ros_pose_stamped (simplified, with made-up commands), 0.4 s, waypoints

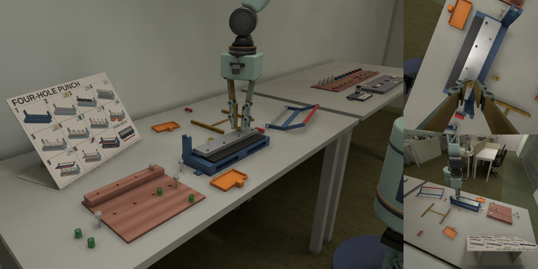R 368 -541 89, 0 0 -100, 27 -96 0, 23. Base. Camera 1211 103 486, -66 -65 -39, -70 71 0
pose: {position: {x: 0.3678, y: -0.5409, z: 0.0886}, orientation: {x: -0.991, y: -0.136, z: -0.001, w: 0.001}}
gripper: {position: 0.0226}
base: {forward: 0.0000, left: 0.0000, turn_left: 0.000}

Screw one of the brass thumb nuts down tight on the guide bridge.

pose: {position: {x: 0.3678, y: -0.5409, z: 0.0886}, orientation: {x: -0.999, y: -0.045, z: -0.002, w: 0.000}}
gripper: {position: 0.0123}
